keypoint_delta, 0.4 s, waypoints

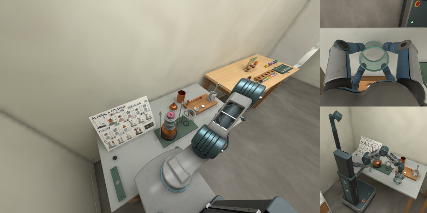R 527 743 506, 0 100 0, -97 0 25, 74, tips 0 -45 156, 47 0 157, 0 47 157, -46 0 157. Base. Camera 837, 0 75 67, 100 0 0

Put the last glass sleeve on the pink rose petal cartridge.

R442424520484500502512500495t500517495i472500491m500471490r527500491 B500500500
